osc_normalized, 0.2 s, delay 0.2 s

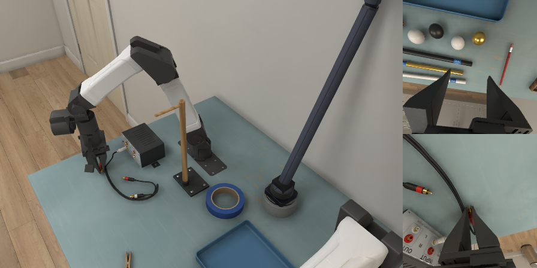R 367 -420 14, -6 -5 -100, 95 -30 -4, 10. L 398 292 112, 5 -3 -100, 4 100 -2, 75. Camera 559 381 831, -44 -61 -66, -81 59 0

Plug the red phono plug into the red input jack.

[0.000, 0.000, 0.000, 0.000, 0.000, 0.000, 1.00, 0.000, 0.000, 0.000, 0.000, 0.000, 0.000, -1.00]
